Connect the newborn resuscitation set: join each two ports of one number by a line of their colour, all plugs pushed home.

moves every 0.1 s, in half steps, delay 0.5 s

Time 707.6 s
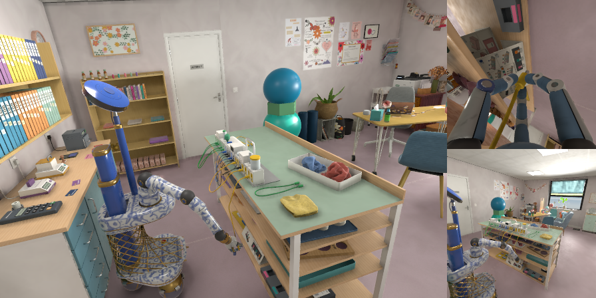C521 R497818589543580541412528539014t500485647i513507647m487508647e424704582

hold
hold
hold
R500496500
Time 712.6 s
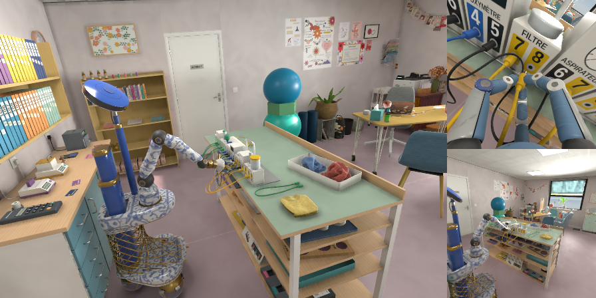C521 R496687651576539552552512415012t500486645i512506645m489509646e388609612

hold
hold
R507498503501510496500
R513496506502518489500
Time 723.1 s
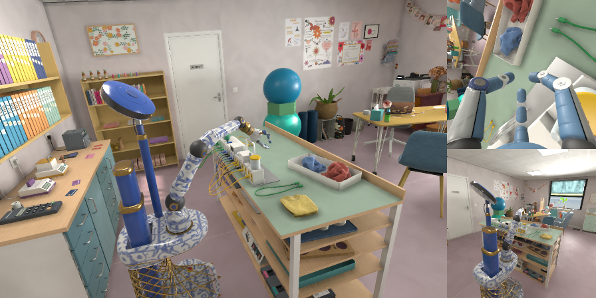C521 R560637612569570519432571481029t500477647i520511646m480512646e459611548

B519464500
B516469501
B513475501
B509481500
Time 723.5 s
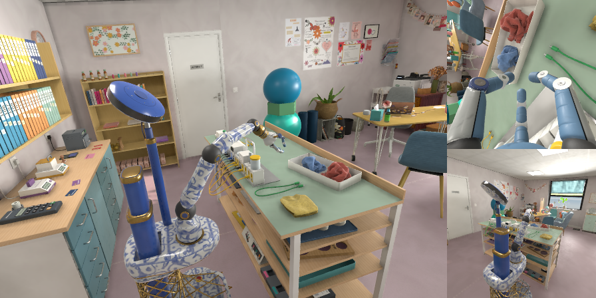C521 R578637592569570519432571481029t500477647i520511646m480512646e477611528

B506487500
B503493500
hold
hold
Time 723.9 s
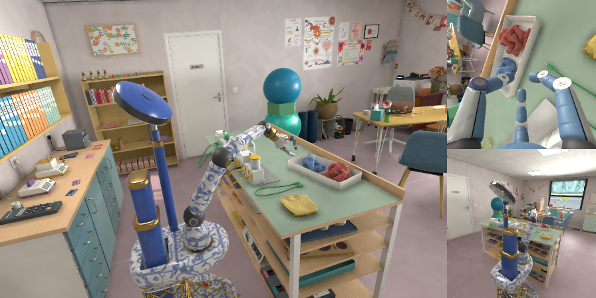C521 R591637579569570519432571481029t500477647i520511646m480512646e489611514

hold
hold
R496522501
R490550502
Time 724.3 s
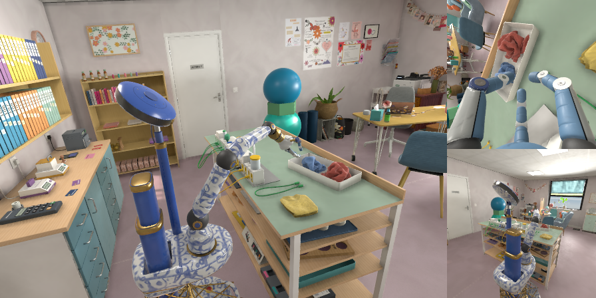C521 R595637574569570519432571481029t500477647i520511646m480512646e493611509

R488576502500498500500
R486598502
R486608502
R488610504500498502500
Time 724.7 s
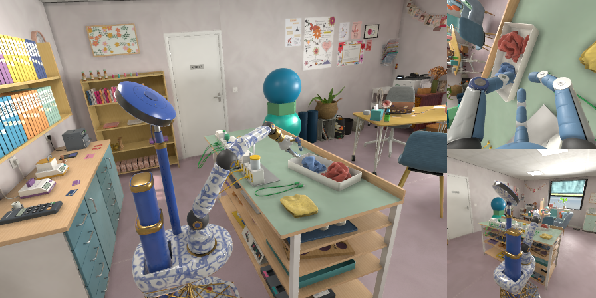C521 R595637574569570519433571481029t500477647i520511646m480512646e493611509

R493608505500496502500
R499602506
R503578506
R507550505
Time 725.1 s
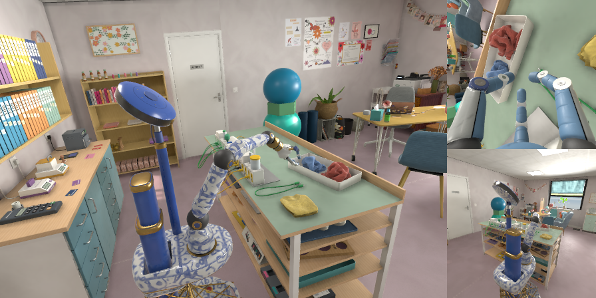C521 R592653575569570519433572481029t500477647i520511646m480512646e490609507

R505524503
R502506500
R500500500500498500500
hold
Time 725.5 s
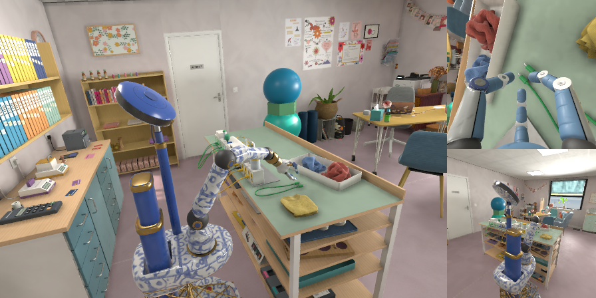C521 R591677575568570521433571480029t500477647i520511646m480512646e492610508

hold
R516512501
R531524505500496500500
R534530507
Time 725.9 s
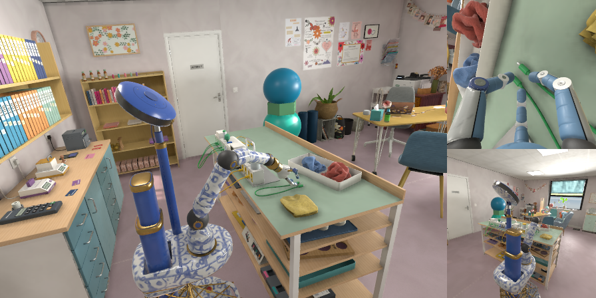C521 R592684576568570521433571480029t500477647i520511646m480512646e495612510

R527526506502496500500
R519522505
R512518502
R507516503
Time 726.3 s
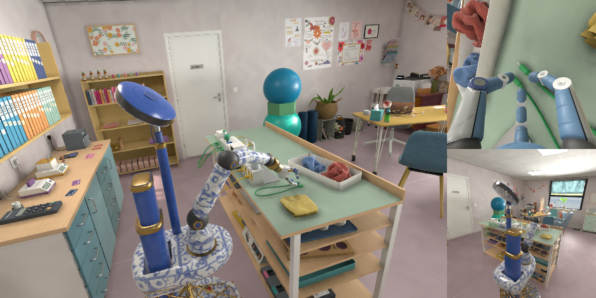C521 R593685576568570521433571479029t500477647i520511646m480512646e496613510

R507516503t500503500i498499500m502499500
R504510501t500508500i493496500m507496500
R502506500t500511500i490495500m510495500
R502506500t500503499i497499499m504499499
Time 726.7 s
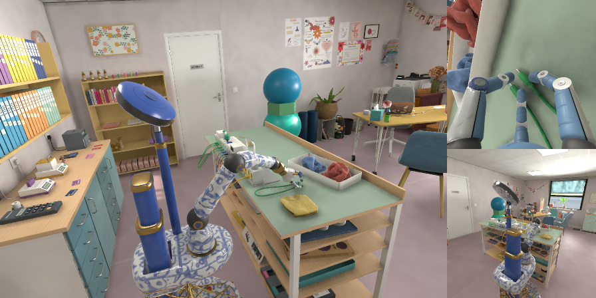C521 R599690578567570524433571478029t500477647i520511646m480512646e502617511

Rt500505497i493497496m507497496
R502506498m507498496
Rt500505498i492497497m508497497
R500504500i493498498
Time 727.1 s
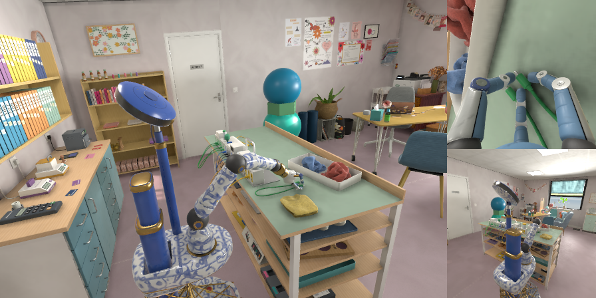C521 R600693578567570524433571478023t500481647i518509646m482509646e504619512

Ri493499498
R500504500m508499497
hold
hold
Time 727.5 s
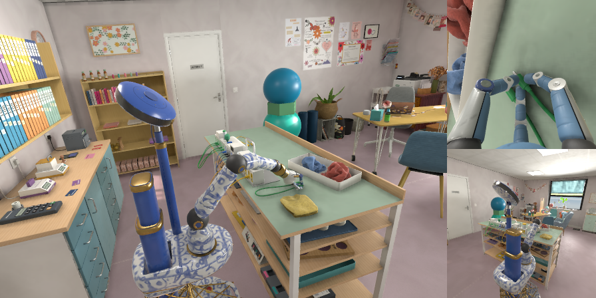C521 R601694578567570524433571478012t500487645i514506645m486505645e504619512

R500502500
R500498500
R500480500
R500456500
R496424499500500498500t500502499i492498496
R492400499499500494500
R488384498500498488500
R485380496503496479500
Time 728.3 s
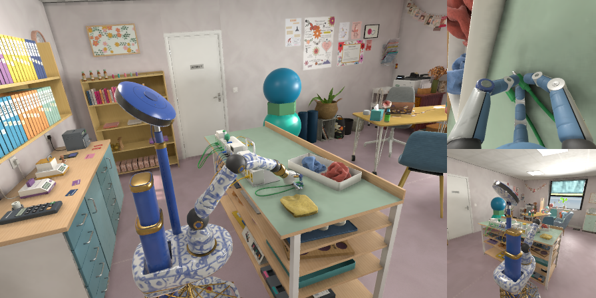C521 R601694578567570524433571478012t500487645i513505645m486505645e504619512

R483376497502498475500
R482376499502498473500
R480378499502498473500m508498496
R479380497502498473500
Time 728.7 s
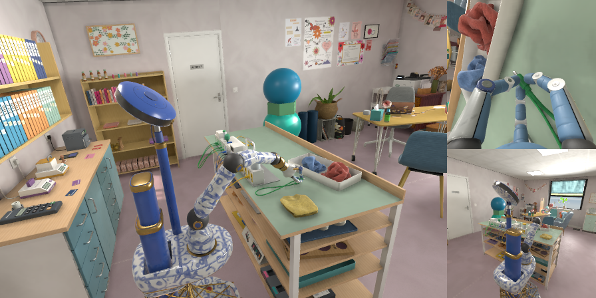C521 R600682578568569524434572478011t500489645i514506646m487506646e500615509

R479380497502498473500
R481378497502498473500m509499496
R479376497502498473500i491498496
R479378497500500474500t500501500
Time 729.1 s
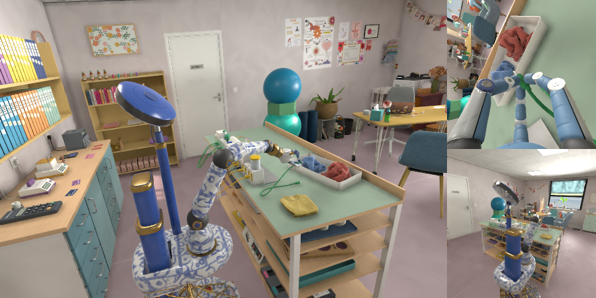C521 R597652578579556526449583477011t500489645i513506645m487506646e488608507

R481380497500500474500
R481380497502500473500
R483378497501500471500
R484378499501500471500i491499496
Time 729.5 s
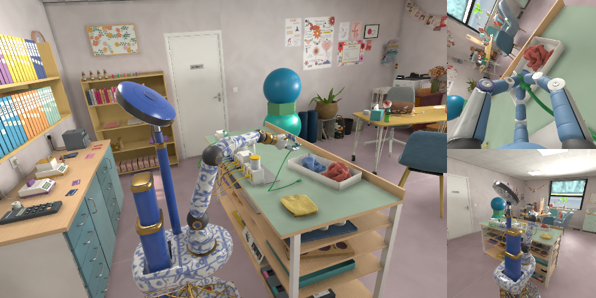C521 R592625578588539528467592477011t500489645i514506645m487506646e477604506

R488378498502500473500
R488380498500502474500m509498496
R491394497500502474500i491498496
R494410499502502475500
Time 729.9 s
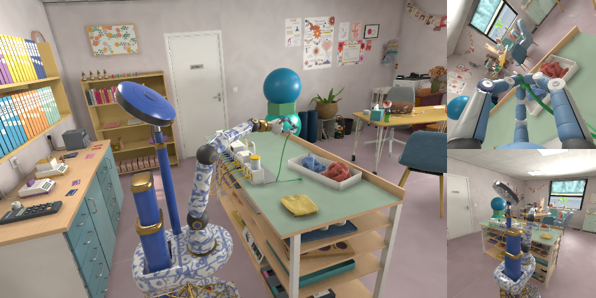C521 R589601577593523528483596477011t500489645i514506645m487506646e471602506

R496424499502502477500
R494434501501502480500
R492440499501502480500
R489440496501502480500
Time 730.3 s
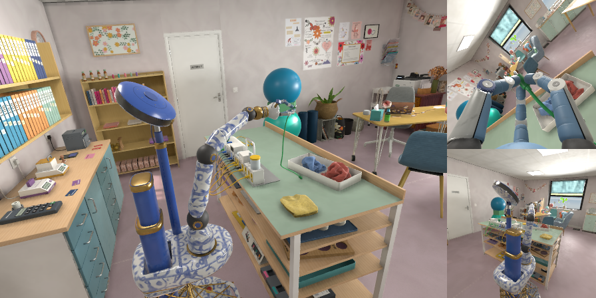C521 R586574577596504528502597478011t500489645i513507646m487506646e472603508

R484438490501500480500
R475438484501500482500
R459432470501502484500
R449428462499502484500
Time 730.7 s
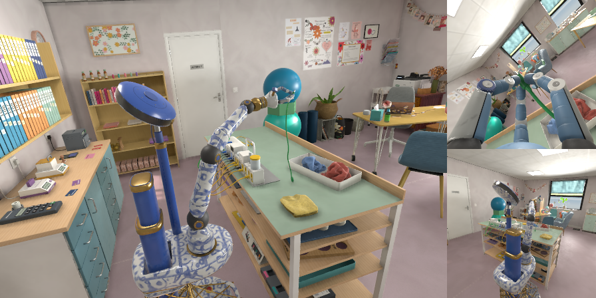C521 R584552577595486527520596478011t500489645i513507646m487506646e476604511

R456442465500502488500
R467460475501502492500
R482478487t500499500i490498496
hold
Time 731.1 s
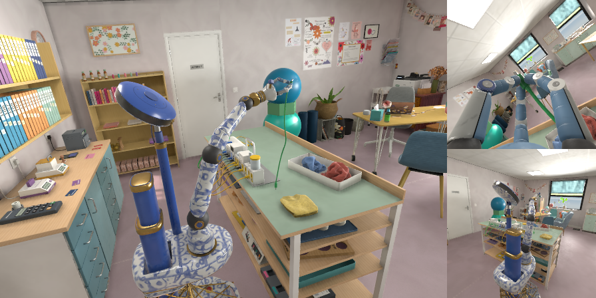C521 R580539575593473526533592478011t500489645i513507646m487506646e477604512

hold
Rt500501500i491498496
hold
hold
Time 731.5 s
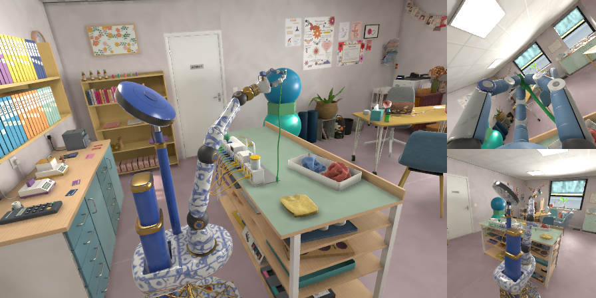C521 R571526568590464525541588478011t500489645i513507646m487506646e472603510

Rm510499496
hold
hold
hold
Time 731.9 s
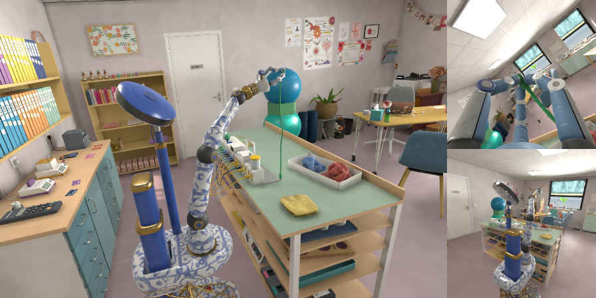C521 R570525567590464524542588478011t500488645i513506646m486506646e471603509

hold
hold
Rt500499500i490498495
hold
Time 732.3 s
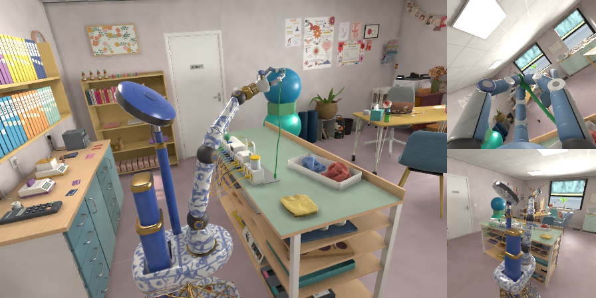C521 R570525567590464524542588478011t500489645i513506646m486506646e471603509

Ri491498496
hold
hold
hold
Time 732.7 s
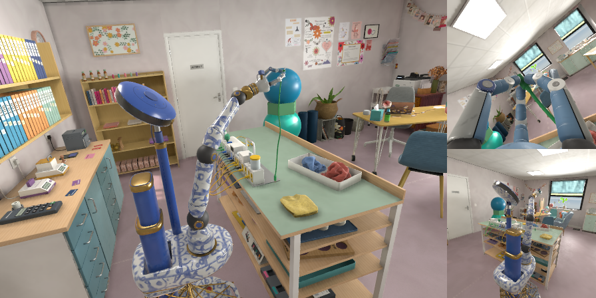C521 R570525567590464524542588478011t500489645i513506646m486506646e471603509

hold
hold
hold
hold
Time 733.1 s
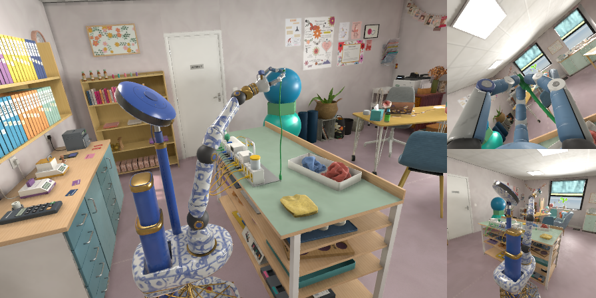C521 R570525567590464524542588478011t500488645i513506645m486506646e471603509

hold
hold
hold
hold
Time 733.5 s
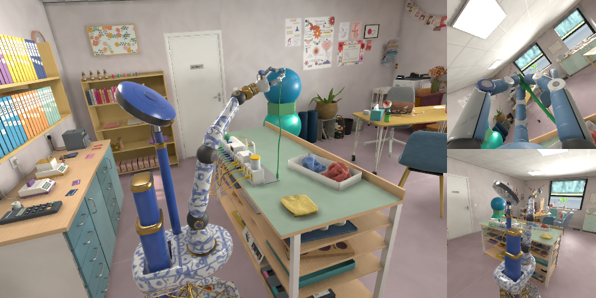C521 R570525567590464524542588478012t500488645i513506645m486506646e471603509

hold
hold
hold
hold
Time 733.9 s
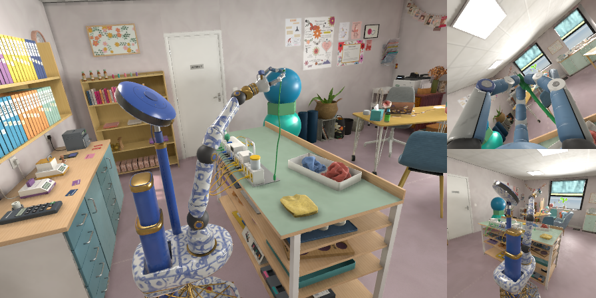C521 R570525567590464524542588478012t500488645i513506645m486506646e471603509

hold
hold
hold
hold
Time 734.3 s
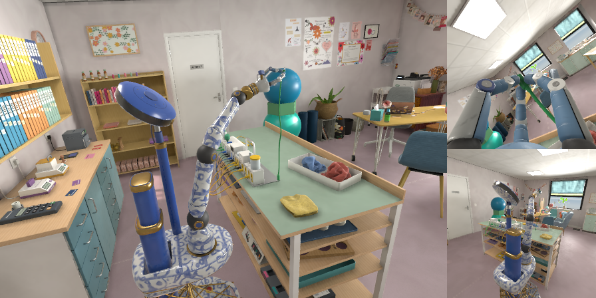C521 R570525567590464524542588478012t500488645i513506645m486506646e471603509

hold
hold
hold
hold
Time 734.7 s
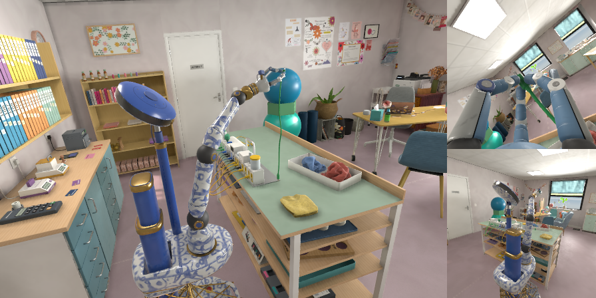C521 R570525567590464524542588478012t500488645i513506645m486506646e471603509

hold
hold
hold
B498500500
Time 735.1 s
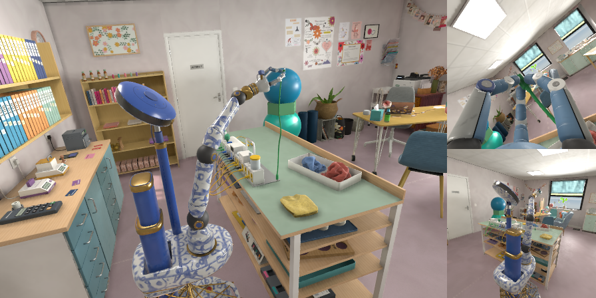C521 R570525567590464524542588478012t500488645i513506645m486506646e471603509

B491500500
B479499500
B465498500
B454497500
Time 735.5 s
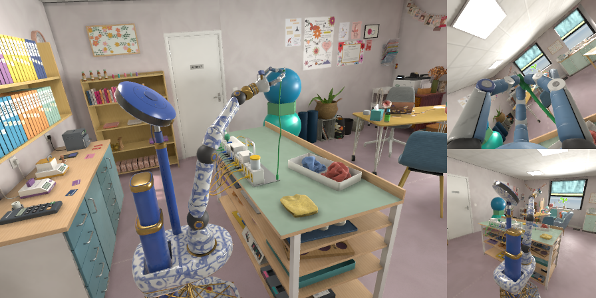C521 R570525567590464524542588478012t500488645i513506645m486506646e471603509

B446497500
B441497500
B439497500
B440497500
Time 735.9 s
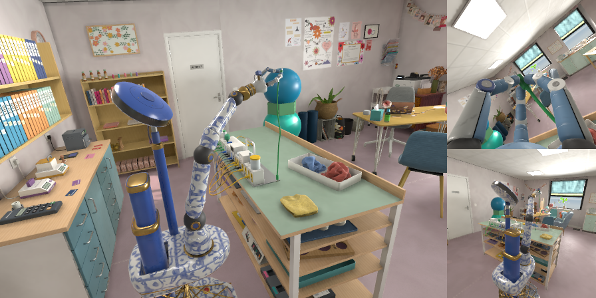C521 R567525566590464524541588478012t500488645i513506645m486506646e467603508

B444497500
B451497500
B461498500
B473499500
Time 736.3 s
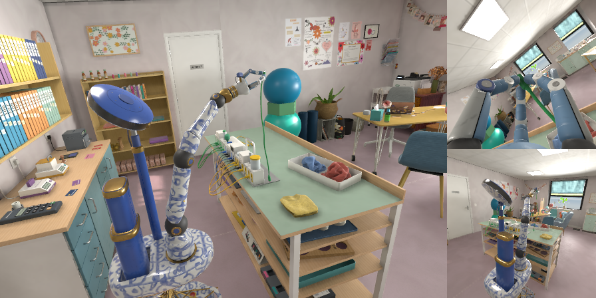C521 R541525558590464524542588478012t500488645i513506645m486506646e445603501

B486499500
B496500500
Rm510498495 B500503500
B500507500
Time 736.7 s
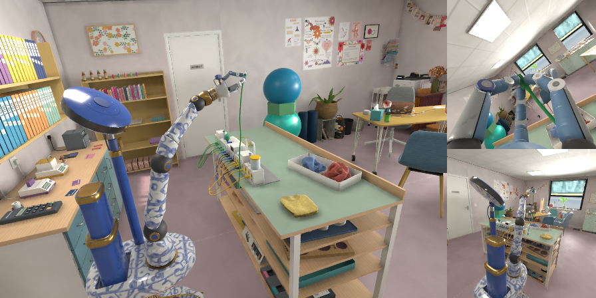C521 R518525550590464524542588478012t500488645i513506645m486506646e422603494

R498498500 B500510500
B499513500
B499516500
B499520500
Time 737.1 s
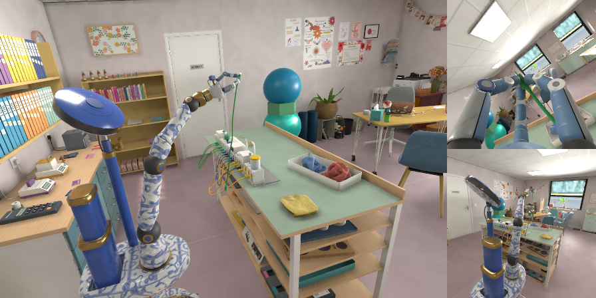C521 R514525549590464524541588478012t500488645i513506645m486506646e415603491

B499523500
Ri491497496 B499525500
B498528500
Rm510499496 B498531500
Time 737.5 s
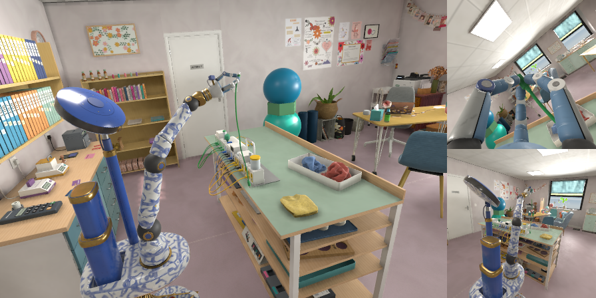C521 R512525554590464524541588478011t500488645i513506645m486506645e414603495

Ri490498495 B498534500
B498536500
B498538500
Ri491498496 B498541500
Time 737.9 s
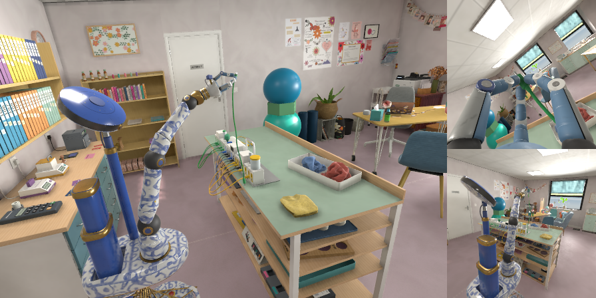C521 R509525563590464524542588478011t500488645i513506645m487506645e411603505

B498543500
B498545500
B497546500
B497548500
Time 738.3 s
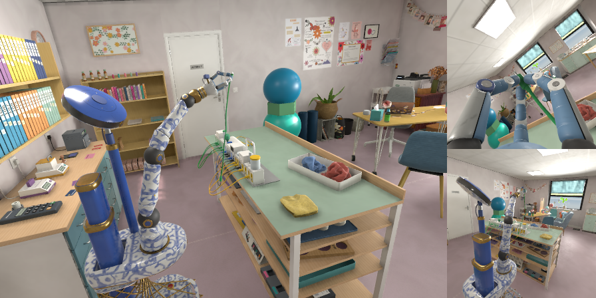C521 R504525578590464524542588478011t500488645i513506645m486506645e406603518

B497550500
B498552500
B497552500
B497553500
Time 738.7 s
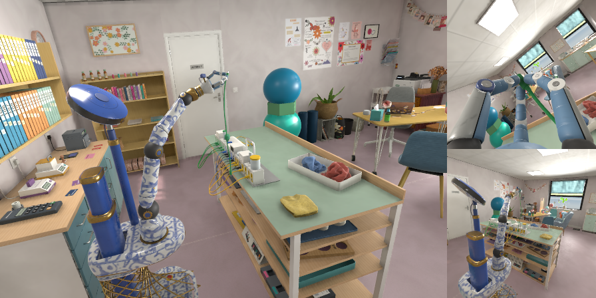C521 R498525596590464524542588478011t500488645i513506645m486506645e400603536

B497553500
B497554500
B497555500
Rm510498496 B497555500
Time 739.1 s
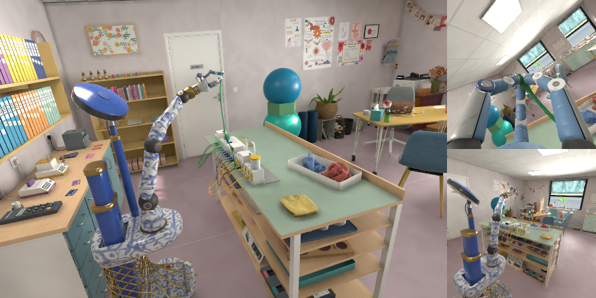C521 R491525618590464524542588478011t500488645i513506645m486506646e394603557

B497555500
Rm510498495 B497554500
B498554500
B498553500
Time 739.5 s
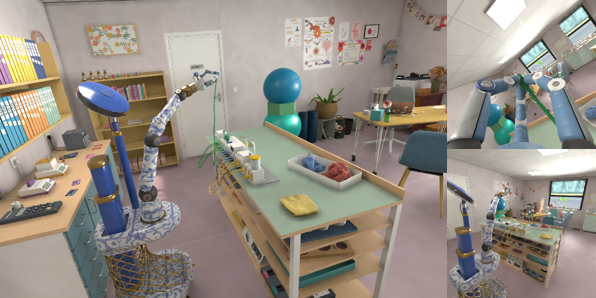C521 R484525640590464524542588478011t500488645i513506645m486506646e386603580

B497552500
B497551500
B497550500
B498549500
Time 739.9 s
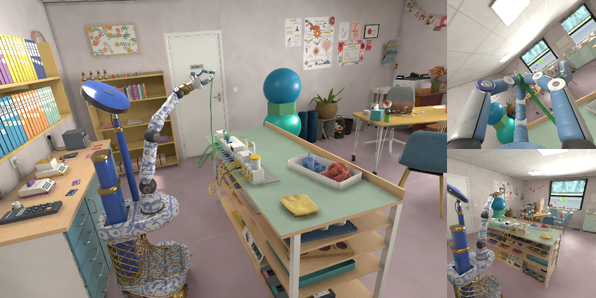C521 R477525663590464524542588478011t500488645i513506645m487506645e379603603

B498547499
B497545499
B497544500
B498542501
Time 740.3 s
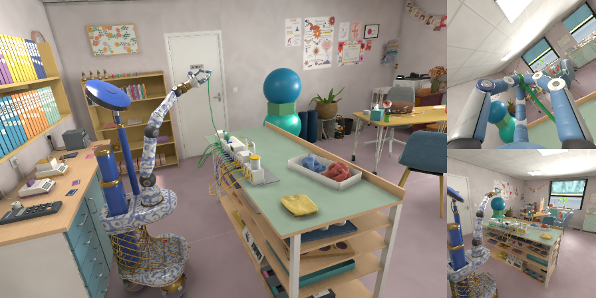C521 R470525682590464524542588478011t500488645i513506645m487506645e372603625

B498539500
B498537500
B498534500
B499532500
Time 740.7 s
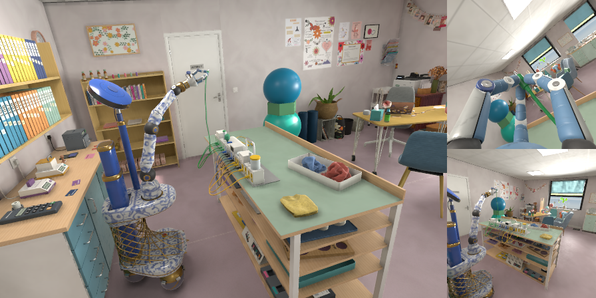C521 R464525704590464524541588478011t500488645i513506645m487506645e366603645

B499529500
B498526500
B498523500
B499520500
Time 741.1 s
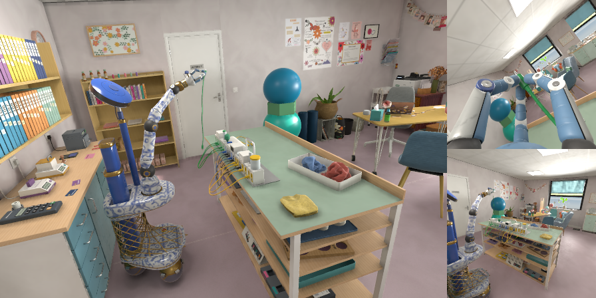C521 R458525721590464524542588478011t500488645i513506645m487506645e360603662

B499517500
B499514500
B500511500
B500508500
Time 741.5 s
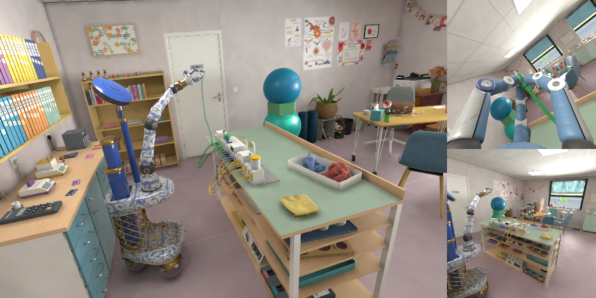C521 R455525732590464524542588478011t500488645i513506645m487506645e356603674

hold
hold
hold
hold
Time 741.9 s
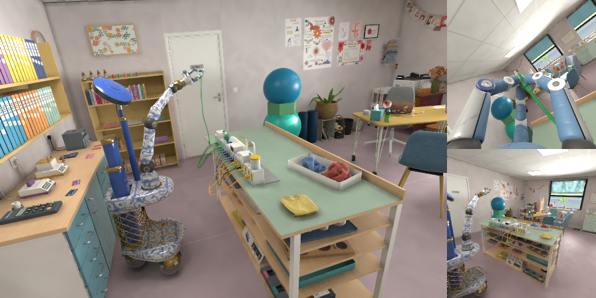C521 R452525740590464524542588478011t500488645i513506645m487506645e354603681

hold
hold
hold
R489524532497496505500
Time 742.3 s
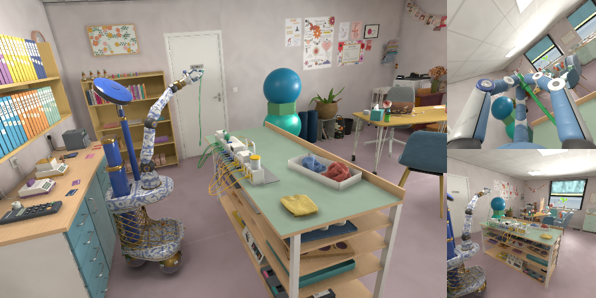C521 R452525741590464524542588478011t500488645i513506645m487506645e353603683

R480554564492492511500
R480580574487492518500
R485600567486494525500
R486608563488494526500
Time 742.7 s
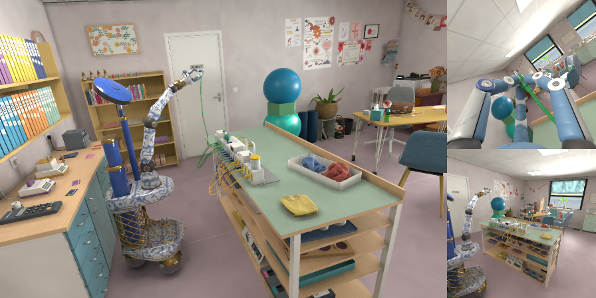C521 R452525741590464524542588478011t500488645i513506645m487506645e353603683

R486610563490494526500
R488610563490494528500
R488610563490492528500
R488610561492492528500
